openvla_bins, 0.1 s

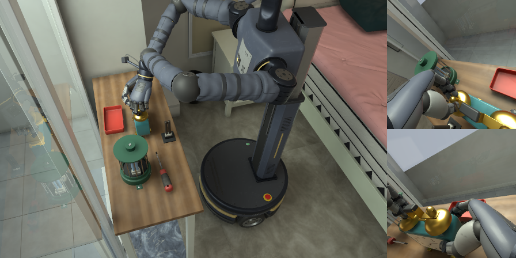R -255 -123 1455, 25 95 -19, -96 21 -19, 52, tips 15 13 124, 24 80 126, 7 80 125, -10 43 56, -22 42 51. L -223 -79 1332, -1 64 77, 36 -71 60, 9, tips 15 -34 125, 24 -58 126, 6 -60 126, -9 -40 63, -21 -39 57. Base. Camera 1124, 1 -64 -77

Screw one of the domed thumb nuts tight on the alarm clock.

128 128 128 128 128 128 100 128 128 128 128 128 128 128 128 128 128 128 128 128 128 128 128 128 128 128 152 156 0 128 128 128 128 128 128 128 129 127 128 128 127 128 128 128 128 128 128
